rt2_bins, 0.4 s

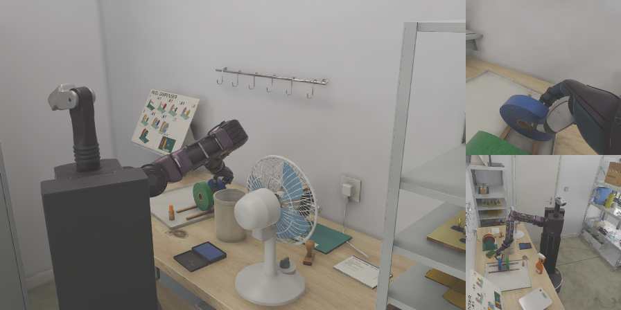R 465 -538 111, 42 9 -90, 22 -98 0, 23, tips 13 20 105, 20 55 105, 5 55 106, -9 34 55, -18 33 50. Base. Camera -1123 76 783, 88 -37 -31, -39 -92 -1

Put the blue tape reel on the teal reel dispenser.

0 128 128 128 128 128 128 236 129 141 125 127 125 127 128 122 126 128 128 127 128 128 126 128 128 128
